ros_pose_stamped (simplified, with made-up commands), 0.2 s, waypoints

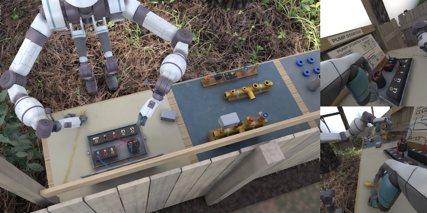R 707 -196 25, -62 28 -74, 41 91 0, 12, tips 24 36 134, 26 81 135, 9 55 92. L 897 154 146, 19 -32 -93, -72 60 -36, 13, tips 24 -35 133, 26 -82 135, 9 -54 93. Base. Camera 1549 -33 1701, -41 18 -89, 29 96 6
right_pose: {position: {x: 0.7067, y: -0.1959, z: 0.0247}, orientation: {x: -0.196, y: -0.911, z: -0.076, w: 0.355}}
right_gripper: {position: 0.0120}
right_thumb: {thumb_x: 0.0242, thumb_y: 0.0355, thumb_z: 0.1335}
right_index: {index_x: 0.0259, index_y: 0.0812, index_z: 0.1353}
right_middle: {middle_x: 0.0088, middle_y: 0.0546, middle_z: 0.0924}
left_pose: {position: {x: 0.8967, y: 0.1538, z: 0.1456}, orientation: {x: -0.408, y: 0.893, z: -0.189, w: 0.022}}
left_gripper: {position: 0.0126}
left_thumb: {thumb_x: 0.0240, thumb_y: -0.0349, thumb_z: 0.1331}
left_index: {index_x: 0.0257, index_y: -0.0816, index_z: 0.1352}
left_middle: {middle_x: 0.0085, middle_y: -0.0543, middle_z: 0.0930}
base: {forward: 0.0000, left: 0.0000, turn_left: 0.000}

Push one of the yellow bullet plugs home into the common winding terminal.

right_pose: {position: {x: 0.7067, y: -0.1960, z: 0.0246}, orientation: {x: -0.196, y: -0.911, z: -0.076, w: 0.354}}
right_gripper: {position: 0.0117}
right_thumb: {thumb_x: 0.0242, thumb_y: 0.0357, thumb_z: 0.1336}
right_index: {index_x: 0.0259, index_y: 0.0813, index_z: 0.1353}
right_middle: {middle_x: 0.0088, middle_y: 0.0542, middle_z: 0.0921}
left_pose: {position: {x: 0.8772, y: 0.1481, z: 0.1445}, orientation: {x: -0.514, y: 0.831, z: -0.211, w: -0.033}}
left_gripper: {position: 0.0130}
left_thumb: {thumb_x: 0.0241, thumb_y: -0.0350, thumb_z: 0.1331}
left_index: {index_x: 0.0260, index_y: -0.0816, index_z: 0.1353}
left_middle: {middle_x: 0.0085, middle_y: -0.0542, middle_z: 0.0931}
